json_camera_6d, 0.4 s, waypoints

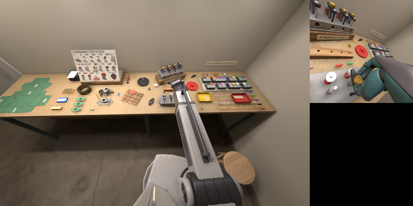R 219 -81 917, -1 59 81, 72 -56 42, 25, tips 15 27 122, 24 66 123, 6 67 122, -8 28 66, -18 31 57. Base. Camera 1678, 0 -58 -82
{"arm": {"position": [0.219, -0.081, 0.917], "rotation": [-0.696, -0.582, 0.420, 0.718, -0.557, 0.417], "gripper": 0.025, "thumb": [0.015, 0.027, 0.122], "index": [0.024, 0.066, 0.123], "middle": [0.006, 0.067, 0.122], "ring": [-0.008, 0.028, 0.066], "little": [-0.018, 0.031, 0.057]}, "base": [0.000, 0.000, 0.000]}

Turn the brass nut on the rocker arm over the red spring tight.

{"arm": {"position": [0.219, -0.081, 0.917], "rotation": [-0.999, 0.022, -0.024, -0.031, -0.811, 0.585], "gripper": 0.026, "thumb": [0.015, 0.027, 0.121], "index": [0.024, 0.068, 0.123], "middle": [0.006, 0.068, 0.122], "ring": [-0.008, 0.030, 0.076], "little": [-0.018, 0.031, 0.068]}, "base": [0.000, 0.000, 0.000]}
